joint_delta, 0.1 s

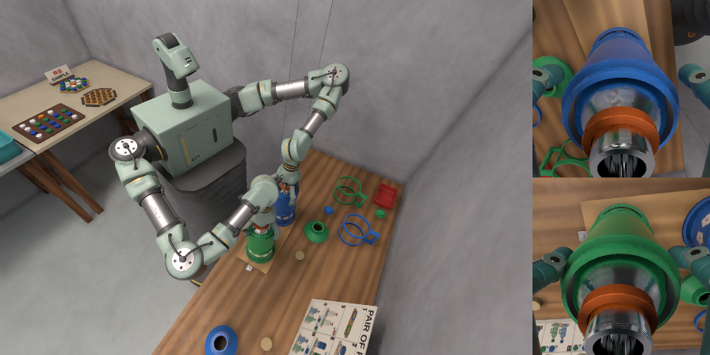R joints 76 13 -78 111 -147 129 159, 403 1 210, 0 0 -100, 35 94 0, 98, tips 0 -58 147, 50 27 146, -49 27 146. L joints -62 140 49 135 -108 69 -83, 351 194 213, -1 -1 -100, -87 -49 2, 120, tips 0 68 147, 58 -34 146, -59 -34 146. Torso joints 428. Base. Camera 683 -312 1025, -42 47 -78, 71 70 4

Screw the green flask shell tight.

R492502497500494496506485t500525498i461483492m535478492 L500500500499500500500497t500497500i497502500m503502500 B500500500
